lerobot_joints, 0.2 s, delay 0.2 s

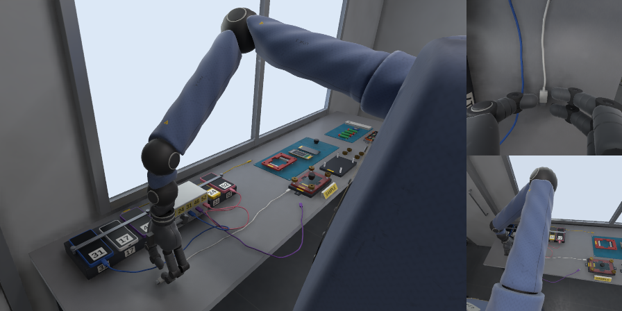R joints 104 5 -128 113 -48 -2 14, 581 92 29, 0 5 -100, -100 1 0, 20, tips 0 -22 159, 15 20 160, -15 20 160. Torso joints 740. Base. Camera 39 439 707, 59 -68 -44, -74 -67 4
{"j1.pos": 103.9, "j2.pos": 5.0, "j3.pos": -128.3, "j4.pos": 113.4, "j5.pos": -47.8, "j6.pos": -1.6, "j7.pos": 13.7, "grip.pos": 13, "thumb_x.pos": 0.0, "thumb_y.pos": -21.6, "thumb_z.pos": 158.6, "index_x.pos": 15.2, "index_y.pos": 20.4, "index_z.pos": 159.9, "middle_x.pos": -15.2, "middle_y.pos": 20.4, "middle_z.pos": 160.1, "t1.pos": 740.2, "forward.pos": 0.0, "left.pos": 0.0, "turn_left.pos": 0.0}

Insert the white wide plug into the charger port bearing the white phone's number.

{"j1.pos": 100.7, "j2.pos": 6.3, "j3.pos": -126.4, "j4.pos": 112.4, "j5.pos": -50.8, "j6.pos": -3.6, "j7.pos": 11.6, "grip.pos": 13, "thumb_x.pos": 0.0, "thumb_y.pos": -21.7, "thumb_z.pos": 158.6, "index_x.pos": 15.2, "index_y.pos": 20.5, "index_z.pos": 159.8, "middle_x.pos": -15.2, "middle_y.pos": 20.9, "middle_z.pos": 160.1, "t1.pos": 740.6, "forward.pos": 0.1, "left.pos": 0.0, "turn_left.pos": 0.0}
